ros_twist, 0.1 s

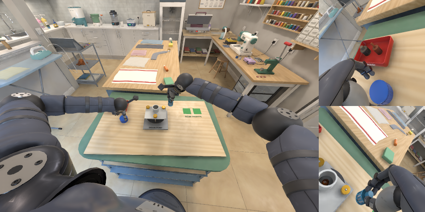R 613 149 190, 0 0 -100, 82 57 0, 7, tips 16 36 124, 24 58 125, 6 58 125, -10 43 56, -22 41 51. L 463 445 65, 0 0 -100, -45 -90 0, 67, tips 15 -6 125, 24 -87 126, 6 -87 125, -10 -40 66, -21 -39 60. Base. Head 22 46. Camera 125 31 643, 65 26 -72, 38 -93 0

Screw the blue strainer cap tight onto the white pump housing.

right_twist: {linear: {x: -0.134, y: 0.165, z: 0.066}, angular: {x: 0.02, y: -0.01, z: 0.30}}
right_gripper: {position: 0.000}
right_thumb: {thumb_x: 0.000, thumb_y: 0.000, thumb_z: 0.000}
right_index: {index_x: 0.000, index_y: 0.000, index_z: 0.000}
right_middle: {middle_x: 0.000, middle_y: 0.000, middle_z: 0.000}
right_ring: {ring_x: 0.000, ring_y: 0.000, ring_z: 0.000}
right_little: {little_x: 0.000, little_y: 0.000, little_z: 0.000}
left_twist: {linear: {x: 0.000, y: 0.000, z: 0.000}, angular: {x: 0.00, y: 0.00, z: 0.00}}
left_gripper: {position: 0.067}
left_thumb: {thumb_x: 0.000, thumb_y: 0.000, thumb_z: 0.000}
left_index: {index_x: 0.000, index_y: 0.000, index_z: 0.000}
left_middle: {middle_x: 0.000, middle_y: 0.000, middle_z: 0.000}
left_ring: {ring_x: 0.000, ring_y: 0.000, ring_z: 0.000}
left_little: {little_x: 0.000, little_y: 0.000, little_z: 0.000}
cmd_vel: {linear: {x: 0.000, y: 0.000}, angular: {z: 0.00}}
head: {pan: 0.00, tilt: 0.00}
